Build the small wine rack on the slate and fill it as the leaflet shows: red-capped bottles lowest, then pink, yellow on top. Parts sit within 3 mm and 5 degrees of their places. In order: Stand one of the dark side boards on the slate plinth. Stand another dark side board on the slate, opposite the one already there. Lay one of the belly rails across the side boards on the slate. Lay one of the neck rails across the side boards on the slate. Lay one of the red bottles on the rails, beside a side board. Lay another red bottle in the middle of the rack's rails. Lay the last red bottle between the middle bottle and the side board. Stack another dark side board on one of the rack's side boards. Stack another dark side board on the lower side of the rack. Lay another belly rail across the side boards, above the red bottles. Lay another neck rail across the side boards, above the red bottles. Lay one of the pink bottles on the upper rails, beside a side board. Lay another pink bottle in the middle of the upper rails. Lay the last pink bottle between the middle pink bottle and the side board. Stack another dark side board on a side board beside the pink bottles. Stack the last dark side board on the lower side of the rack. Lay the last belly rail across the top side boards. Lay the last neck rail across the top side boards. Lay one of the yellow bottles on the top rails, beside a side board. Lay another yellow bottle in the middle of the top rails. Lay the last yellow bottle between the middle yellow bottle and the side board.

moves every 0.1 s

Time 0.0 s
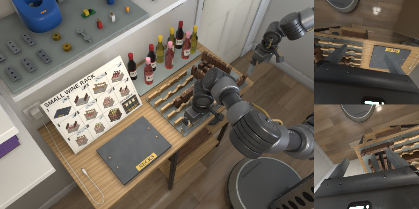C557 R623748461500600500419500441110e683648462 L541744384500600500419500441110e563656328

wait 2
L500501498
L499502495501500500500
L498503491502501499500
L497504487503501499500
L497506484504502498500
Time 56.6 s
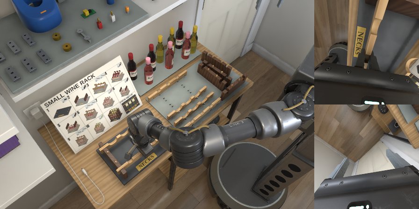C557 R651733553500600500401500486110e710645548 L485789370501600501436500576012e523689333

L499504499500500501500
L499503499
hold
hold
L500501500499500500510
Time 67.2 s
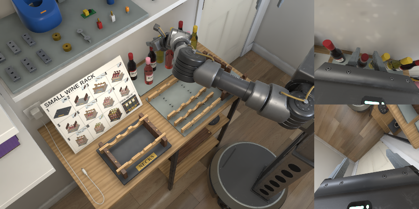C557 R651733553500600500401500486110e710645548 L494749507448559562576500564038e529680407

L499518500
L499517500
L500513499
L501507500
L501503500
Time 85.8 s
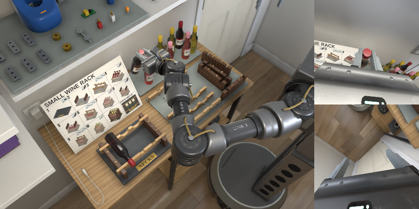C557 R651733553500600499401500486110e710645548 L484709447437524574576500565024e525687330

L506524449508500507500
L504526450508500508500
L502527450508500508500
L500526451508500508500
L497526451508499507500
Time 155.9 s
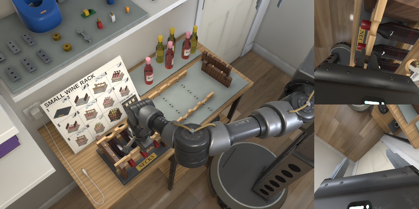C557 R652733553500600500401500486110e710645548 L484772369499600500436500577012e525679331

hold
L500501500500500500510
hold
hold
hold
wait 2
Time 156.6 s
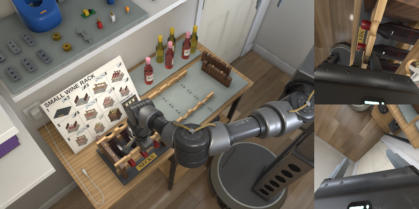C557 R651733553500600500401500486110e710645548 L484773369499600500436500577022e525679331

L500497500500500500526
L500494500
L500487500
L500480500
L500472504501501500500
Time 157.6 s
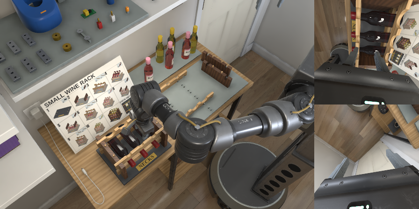C557 R651733553500600500401500486110e710645548 L484754382493600504447492585048e526672331

L501493548503515508500e494491520
L501493551503517509500
L501493552503517509500
L502494552503517510500
L501494553502517510500
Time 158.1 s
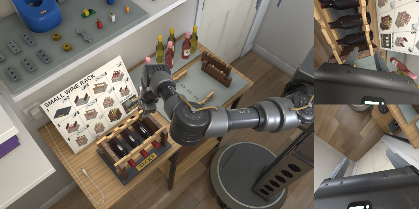C557 R651733553500600500401500486110e710645548 L486751407480597513476482595048e523669343

L501494552502517511500
L501494553502516511500
L502494552501516511500e496494534
L501493552500516511500e498491535
L501493551500516512500
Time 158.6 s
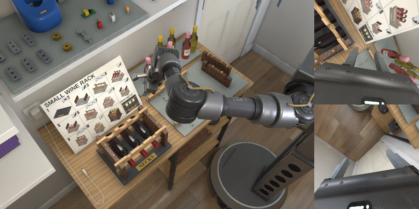C557 R651733553500600500401500486110e710645548 L487748434467592522508479597048e521666359

L501494551500515512500
L502494551499515512500
L502494551498515512500
L501494551498514513500
L502493552498514514500
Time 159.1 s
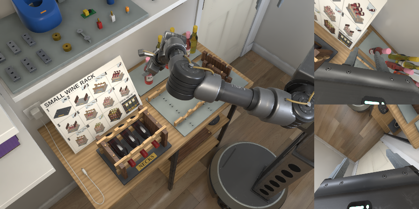C557 R651733553500600500401500486110e710645548 L488745460455584531537486592048e522665379

L502494550498514513500e508498540
L502497546498513512500e509499538
L501501539498510511500
L501506530498508509500
L500508521499506506500
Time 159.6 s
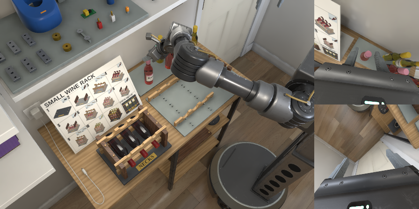C557 R652733553500600500401500486110e710645548 L490745480446576537555498584048e527666397

L500507513499503504500
L500504507500502502500
L500502502500501501500
L500501500
hold
hold
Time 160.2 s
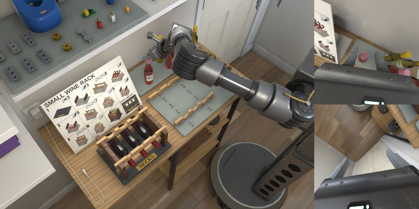C557 R651733553500600500401500486110e710645548 L490747483445574538557500582048e528668401

hold
L500502500500500500490
L500504499
L500510499500500501500
L500515499
L500519500
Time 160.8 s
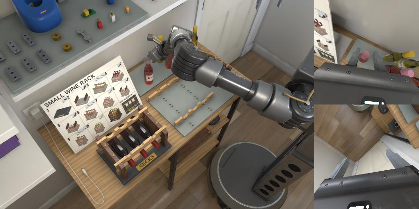C557 R652733553500600500401500486110e710645548 L490751483445574538557500582038e527670401

L500517500
L500514500
L500507500
L500503500
hold
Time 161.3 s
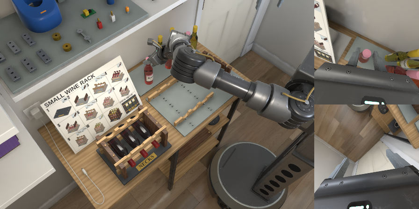C557 R651733553500600500401500486110e710645548 L490757483444574538557500582038e527674402

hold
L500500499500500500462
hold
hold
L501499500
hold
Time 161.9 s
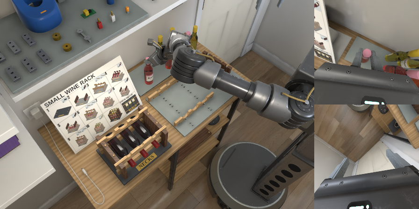C557 R651733553500600500401500486110e710645548 L490757483444574538557500582024e527674402

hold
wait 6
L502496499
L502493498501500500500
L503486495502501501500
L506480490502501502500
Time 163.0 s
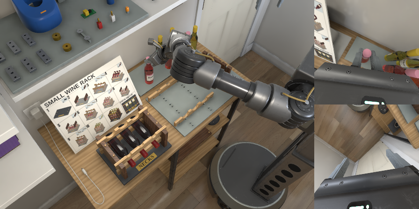C557 R651733553500600500401500486110e710645548 L490755482444573539557500582025e527673400

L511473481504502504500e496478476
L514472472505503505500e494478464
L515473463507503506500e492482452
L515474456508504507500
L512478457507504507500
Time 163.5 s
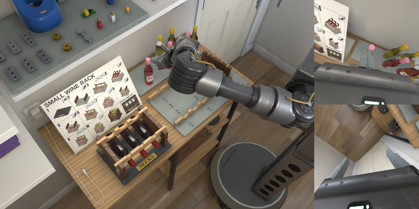C557 R652733553500600499401500486110e710645548 L497741467440563549561497579000e523663381

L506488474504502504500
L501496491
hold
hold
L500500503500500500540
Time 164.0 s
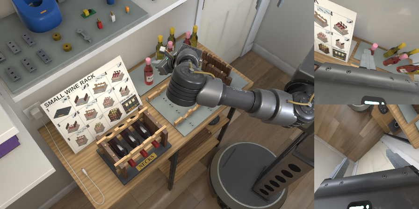C557 R651734553500600499401500486110e710645548 L498738461439560552563496578000e522663372

L499501503499501499540
L496502508498503498540
L493504515496504497540
L490507525494506496534
L489509532493508495500
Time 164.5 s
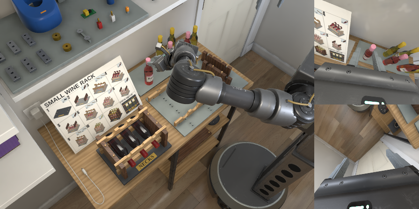C557 R651733553500600500401500486110e710645548 L495739467444564552567498574042e522664377

L488512534493508495500
L488514531494508495500
L490514523495507496500
L493513516497505497500
L496509509498503499500
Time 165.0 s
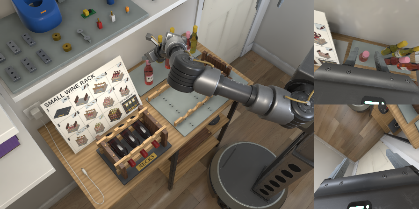C557 R651733553500600500401500486110e710645548 L490746481456574551576500566048e524668389

L498506505
hold
L500500501500500499500
hold
L500500499500500500500
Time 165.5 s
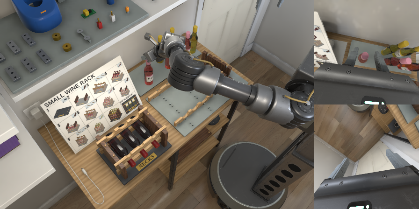C557 R651733553500600500401500486110e710645548 L490747483457574551576500565048e524669391

hold
hold
L501502500500500500490e501498502
L501505500
L501510499
